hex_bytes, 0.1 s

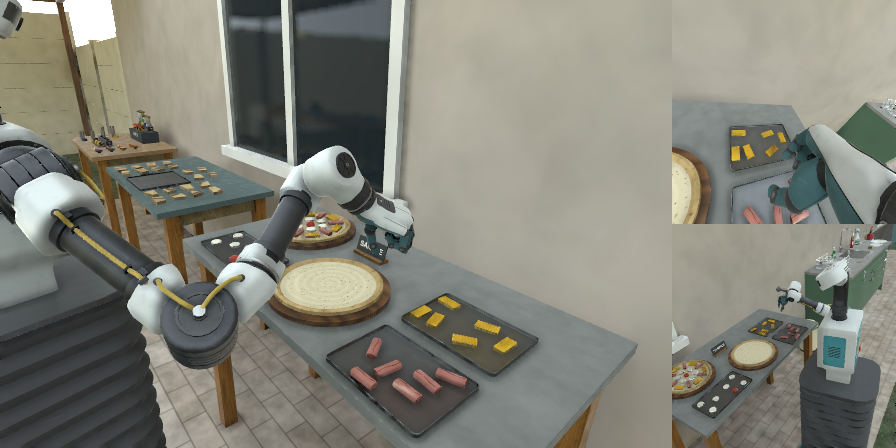R 110 335 733, 7 95 29, 100 -7 1, 25, tips 15 19 125, 15 75 125, 6 44 74, -10 40 66, -21 39 60. Base. Camera 585, 0 36 93, 100 0 0

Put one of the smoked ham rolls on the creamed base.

7AA7E38F97F87F98A6BE5800800800800800800800800800800800800800800800800800800
